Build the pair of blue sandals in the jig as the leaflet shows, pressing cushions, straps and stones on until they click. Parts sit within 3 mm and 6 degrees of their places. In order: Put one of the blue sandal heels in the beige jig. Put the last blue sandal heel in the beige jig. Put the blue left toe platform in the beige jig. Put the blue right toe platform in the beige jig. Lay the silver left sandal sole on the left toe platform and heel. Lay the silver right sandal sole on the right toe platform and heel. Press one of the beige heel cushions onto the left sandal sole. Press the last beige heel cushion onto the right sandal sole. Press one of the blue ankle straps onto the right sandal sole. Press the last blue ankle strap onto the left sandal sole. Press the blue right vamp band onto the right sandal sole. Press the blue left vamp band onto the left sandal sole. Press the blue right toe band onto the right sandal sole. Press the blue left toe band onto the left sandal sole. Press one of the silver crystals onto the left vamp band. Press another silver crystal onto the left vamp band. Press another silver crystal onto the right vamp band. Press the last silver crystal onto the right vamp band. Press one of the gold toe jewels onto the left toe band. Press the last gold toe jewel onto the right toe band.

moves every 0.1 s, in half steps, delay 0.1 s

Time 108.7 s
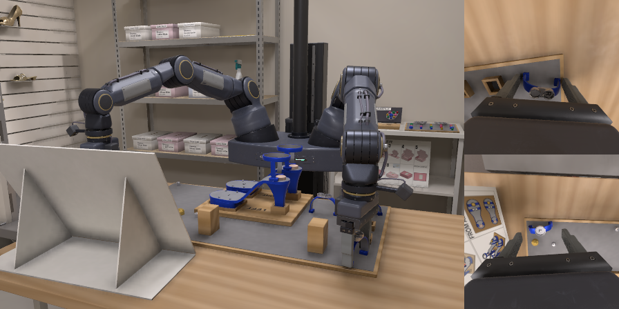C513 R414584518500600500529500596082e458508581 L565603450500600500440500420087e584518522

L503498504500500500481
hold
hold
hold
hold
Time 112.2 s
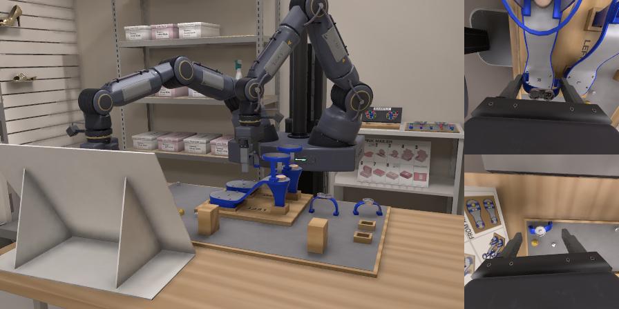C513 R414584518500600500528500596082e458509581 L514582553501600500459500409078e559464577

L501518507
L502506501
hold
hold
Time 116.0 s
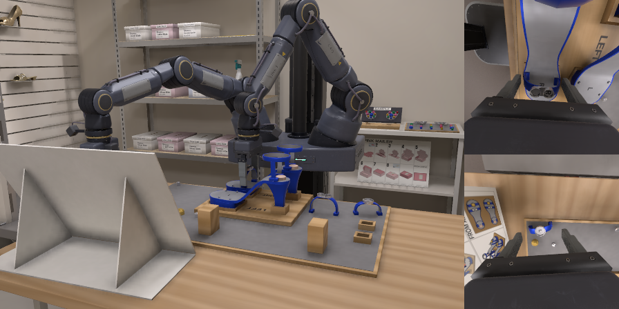C513 R414584518500600500529500596082e458508581 L513590554500600501460501408085e554468575

L516426490500514500500e556466500
L530412482500526500500e573460493
L544406471500538500505
L555410463500550500500
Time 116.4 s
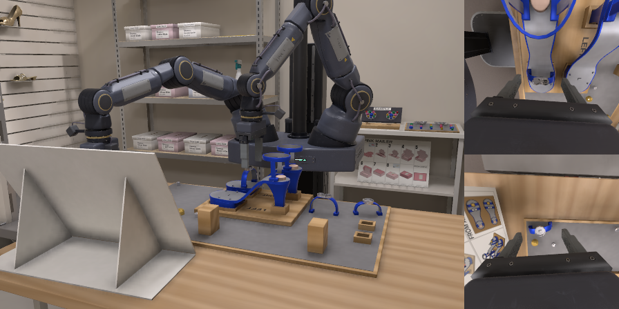C513 R414584518500600500529500596082e458509581 L516575552500600501451500413079e566460576

L563424456500560500500
L570446451500566500500
L577472447500570500500
L579500448500572500500
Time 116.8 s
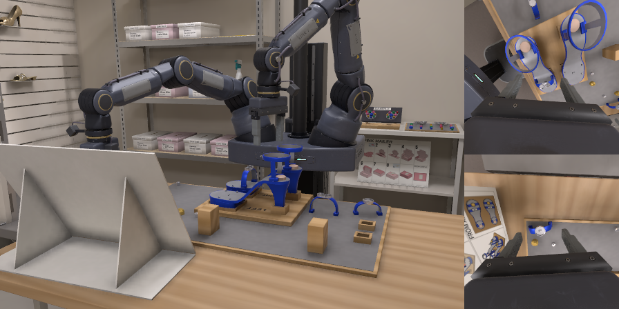C513 R414584518500600500529500596082e458509581 L529559542499600500419500441080e586454573

L579522447498574499500
L580542445498576499500
L577560447500574500500
L577574447500574500500
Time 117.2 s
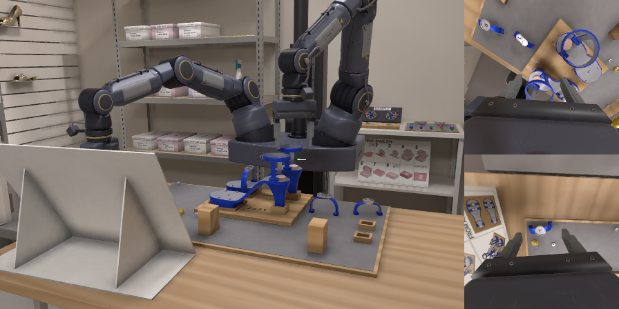C513 R414584518500600500528500596082e458508581 L545562531500600500400500491080e596455567

L570578451498568499500
L559572461498556499500
L542560475500540500500
L525544486499524502500
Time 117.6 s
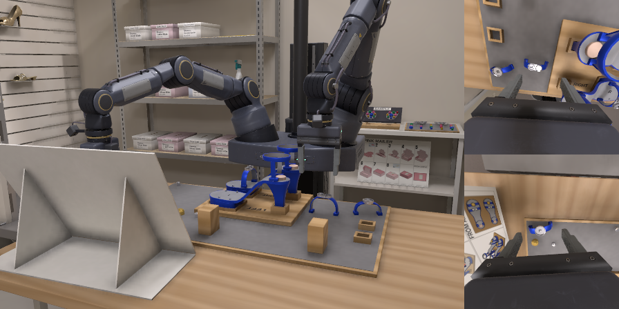C513 R414584518500600500529500596082e458508581 L560579520500600500408500539080e600462555

L513526493
L503510499498502499500
hold
L501500503
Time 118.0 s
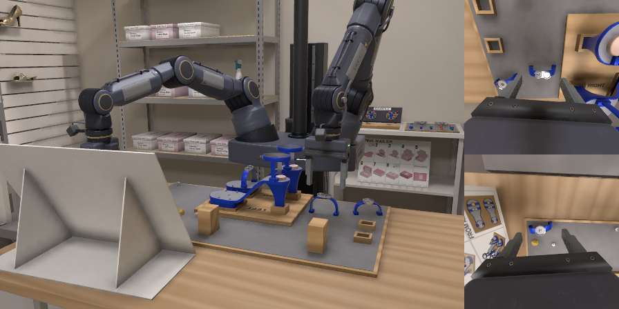C513 R414584518500600500529500596082e458508581 L563585518499600500413499549080e600465551

hold
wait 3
L499498502
hold
hold
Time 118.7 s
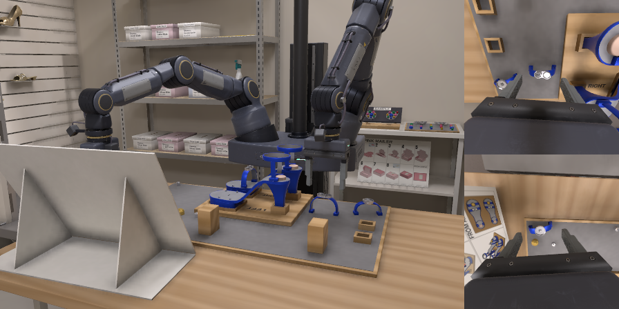C513 R414584518500600500529500596082e458508581 L563585518500600500413500549080e599465551

hold
L501504503
L499512502
L499524502
L498536499
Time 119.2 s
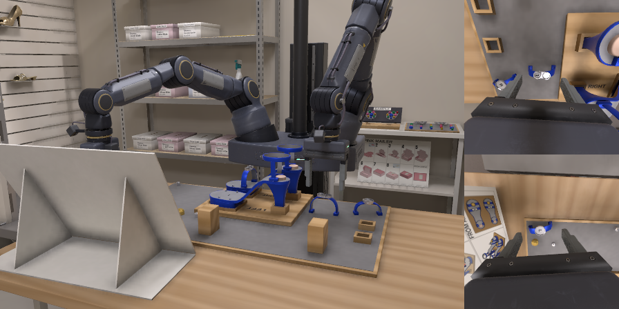C513 R414584518500600500529500596082e458508581 L563587518500600500413500549080e598466550

L500546500
L502548501
L502542501
L502534501
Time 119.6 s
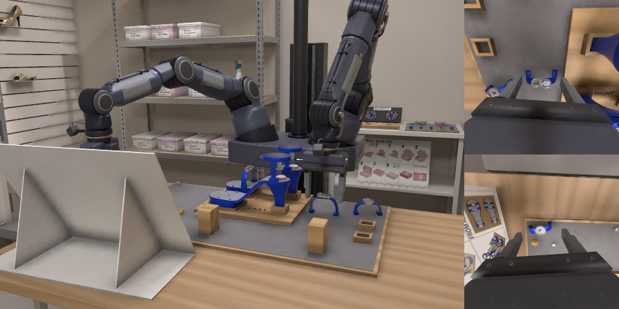C513 R414584518500600500529500596082e458508581 L562596518500600500413500549080e594470545

L501522503
L501512503
L502504501
hold
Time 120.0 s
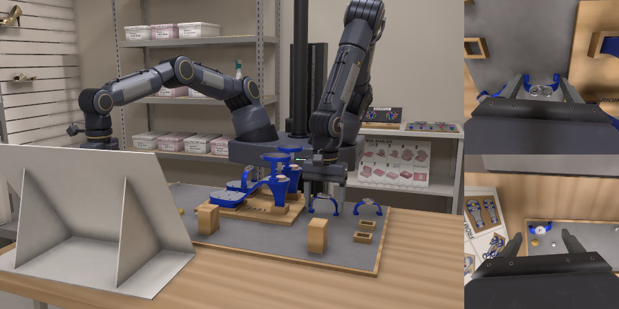C513 R414584518500600500529500596082e458508581 L562601518500600500413500549080e591474542

hold
L499498502500500500483
hold
hold
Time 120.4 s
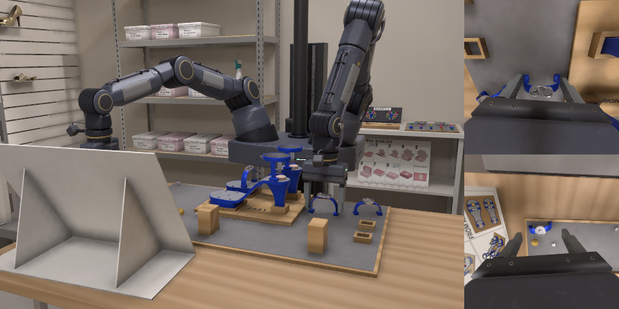C513 R414584518500600500529500596082e458508581 L562602518500600500413500549080e591474542

hold
hold
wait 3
L502490501500502500500
L499478502
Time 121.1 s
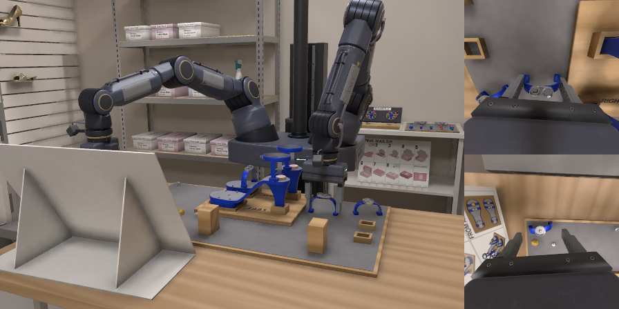C513 R414584518500600500529500596082e458508581 L562602518500600500413500549072e591474542

L492454503500506500500
L482430504500514500500
L468406506500524500500
L455392508500532500500
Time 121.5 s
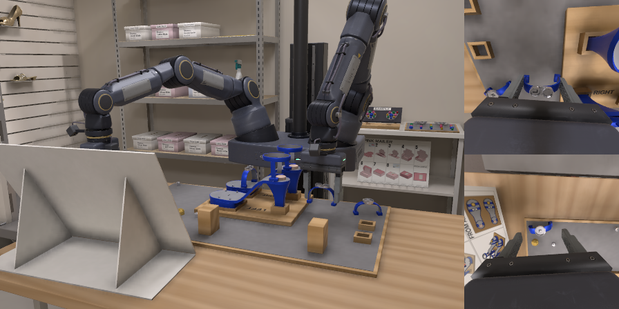C513 R414584518500600500529500596082e458508581 L560592518500600500416500554072e595469547

L443388511500538500500
L434390511500546500500
L428400512500550500500
L421410513502556501500
